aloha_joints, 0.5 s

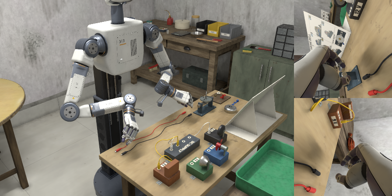R joints 9 36 -63 121 -34 -110 50, 368 -247 84, 3 -67 -74, 98 -11 14, 12, tips 14 28 124, 15 66 125, 6 43 74, -10 40 66, -21 39 60. L joints -2 33 -48 123 -40 -101 41, 370 267 88, 3 66 -75, -98 -12 -14, 12, tips 15 -28 124, 15 -66 125, 6 -43 74, -10 -41 66, -21 -39 60. Torso joints 832. Base. Camera 1298 -981 937, -64 62 -46, 70 72 -2
[-0.040, 0.573, -0.837, 2.141, -0.698, -1.761, 0.722, 0.12, 0.015, -0.028, 0.124, 0.015, -0.066, 0.125, 0.006, -0.043, 0.074, -0.010, -0.041, 0.066, -0.021, -0.039, 0.060, 0.166, 0.624, -1.105, 2.112, -0.598, -1.914, 0.872, 0.12, 0.014, 0.028, 0.124, 0.015, 0.066, 0.125, 0.006, 0.043, 0.074, -0.010, 0.040, 0.066, -0.021, 0.039, 0.060, 0.832, 0.000, 0.000, 0.000]

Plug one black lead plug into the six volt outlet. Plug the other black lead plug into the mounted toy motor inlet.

[-0.047, 0.599, -0.922, 1.958, -0.757, -1.681, 0.691, 0.12, 0.015, -0.028, 0.124, 0.015, -0.066, 0.126, 0.006, -0.043, 0.075, -0.010, -0.041, 0.066, -0.021, -0.039, 0.059, 0.061, 0.534, -1.085, 1.927, -0.749, -1.810, 0.724, 0.12, 0.014, 0.027, 0.124, 0.015, 0.066, 0.125, 0.006, 0.043, 0.074, -0.010, 0.040, 0.065, -0.022, 0.039, 0.059, 0.832, 0.000, 0.000, 0.000]
